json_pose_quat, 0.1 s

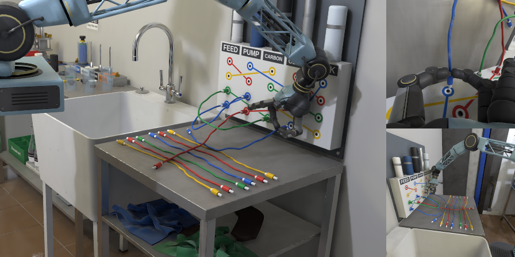R 903 19 934, -8 45 -89, -26 85 46, 2, tips 0 -15 158, 30 119 162, 0 10 160, -30 116 164. Base. Camera -33 -1335 1436, 40 87 -30, 91 -40 5
{"arm": {"position": [0.903, 0.019, 0.934], "rotation": [0.007, 0.136, -0.962, -0.236], "gripper": 0.002, "thumb": [0.000, -0.015, 0.158], "index": [0.030, 0.119, 0.162], "middle": [0.000, 0.010, 0.160], "ring": [-0.030, 0.116, 0.164]}, "base": [0.000, 0.000, 0.000]}

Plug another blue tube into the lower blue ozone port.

{"arm": {"position": [0.910, 0.016, 0.937], "gripper": 0.000, "thumb": [0.000, -0.010, 0.156], "index": [0.030, 0.118, 0.163], "middle": [0.000, 0.005, 0.157]}, "base": [0.000, 0.000, 0.001]}
